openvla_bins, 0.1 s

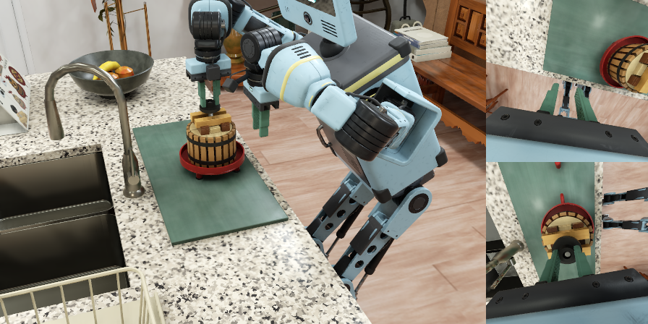R -91 -166 1430, 0 85 52, 91 -21 35, 27. L 42 -83 1273, 1 85 53, -35 -49 80, 32. Base. Camera 814, 0 -86 -52

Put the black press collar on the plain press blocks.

128 131 130 128 128 128 41 128 128 128 128 128 128 74 128 128 128
